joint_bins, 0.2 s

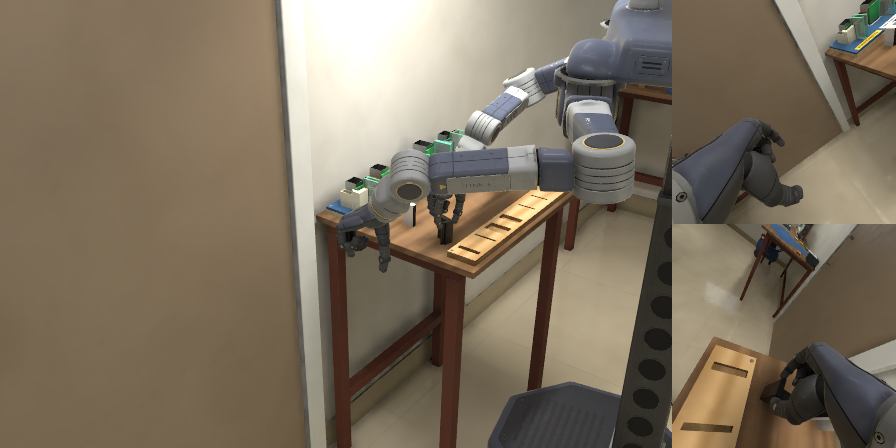R joints 13 60 -97 95 43 -53 29, 385 119 60, 0 0 -100, 48 88 0, 18, tips 15 23 124, 15 69 126, 7 43 74, -10 41 65, -21 39 59. L joints 103 89 -96 83 115 -55 -45, 390 539 180, 0 0 -100, -96 26 0, 43, tips 15 -7 125, 15 -86 125, 6 -43 74, -10 -40 66, -21 -39 59. Torso joints 644. Base. Camera -155 1599 880, 44 -77 -46, -88 -48 -3

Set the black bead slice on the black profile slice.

128 128 128 128 128 128 128 3 128 129 128 128 125 128 128 128 128 128 128 128 128 128 128 128 128 128 128 128 128 128 115 128 128 128 128 128 128 128 128 128 128 128 128 128 128 128 128 128 128 128
